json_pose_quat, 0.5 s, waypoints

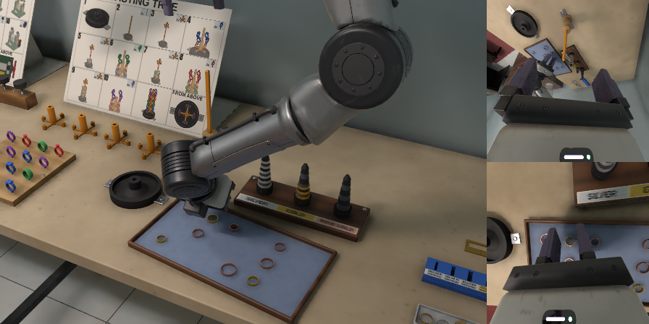R 34 -123 47, 59 -2 -81, -3 -100 0, 29. L 279 13 319, -20 -18 -96, 67 -74 0, 94. Base. Camera -669 -430 670, 77 27 -57, 34 -94 0
{"right": {"position": [0.034, -0.123, 0.047], "rotation": [0.005, 0.950, -0.013, 0.311], "gripper": 0.029}, "left": {"position": [0.279, 0.013, 0.319], "rotation": [0.049, 0.924, 0.357, -0.127], "gripper": 0.094}, "base": [0.000, 0.000, 0.000]}

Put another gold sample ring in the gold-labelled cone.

{"right": {"position": [0.034, -0.122, 0.026]}}
